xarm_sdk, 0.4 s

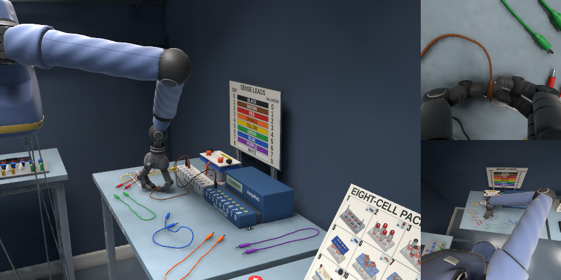R 590 -114 5, -7 12 -99, -69 71 14, 17, tips 0 -20 158, 15 19 160, -15 19 160. Base. Camera 89 -1854 690, 39 89 -25, 91 -41 -2
arm.set_servo_cartesian([590.3, -113.9, 5.0, 172.1, 1.7, -136.4])
arm.set_gripper_position(92)
arm.move_thumb(0.0, -20.2, 158.5)
arm.move_index(15.2, 18.9, 160.1)
arm.move_middle(-15.2, 18.8, 159.9)
base.move(0.0, 0.0, 0.0)

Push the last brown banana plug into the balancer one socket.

arm.set_servo_cartesian([590.7, -114.1, 4.6, 172.0, 1.7, -136.4])
arm.set_gripper_position(26)
arm.move_thumb(0.0, -15.0, 158.4)
arm.move_index(15.2, 11.2, 160.1)
arm.move_middle(-15.2, 11.4, 159.8)
